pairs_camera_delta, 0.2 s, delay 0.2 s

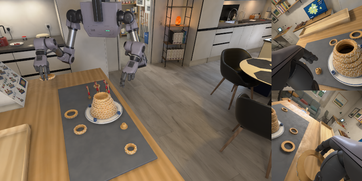R -602 -101 1089, 3 89 45, 24 43 -87, 85, tips 15 -2 125, 25 98 126, 5 98 126, -12 43 56, -28 40 50. L -56 -58 1031, -6 84 54, 48 -45 75, 96, tips 15 12 123, 26 -103 125, 5 -106 125, -11 -40 66, -27 -38 60. Base. Camera 1583, 1 -85 -53

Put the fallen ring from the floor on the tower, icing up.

R: position x=+40 y=+1 z=-26 rotation rx=-22.4 ry=-0.3 rz=-13.4 grip=-15 thumb thumb_x=+0 thumb_y=+9 thumb_z=+1 index index_x=+1 index_y=-6 index_z=+1 middle middle_x=-1 middle_y=-6 middle_z=+1 ring ring_x=+0 ring_y=+0 ring_z=+0 little little_x=+0 little_y=+0 little_z=+0 | L: position x=-98 y=-2 z=-21 rotation rx=+9.6 ry=-6.0 rz=+19.7 thumb thumb_x=+0 thumb_y=+0 thumb_z=+0 index index_x=+0 index_y=-2 index_z=+0 ring ring_x=+0 ring_y=+0 ring_z=+0 little little_x=+0 little_y=+0 little_z=+0
